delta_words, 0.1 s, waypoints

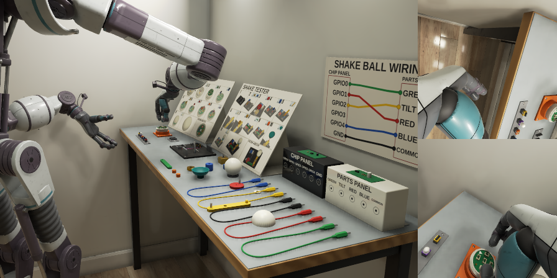R -223 358 1852, -6 100 -3, -40 0 91, 21, tips 24 29 133, 25 87 135, 9 55 92. L -451 391 1791, 94 10 -33, 1 -97 -26, 119, tips 22 14 152, 30 -130 154, 6 -130 154. Base. Camera 424, 0 23 97, 100 0 0

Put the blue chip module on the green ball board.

R left 17 up 2 near 26 ccw 15 open 1t500500500i500499500m500500501 L down 1 cw 1 B499500500
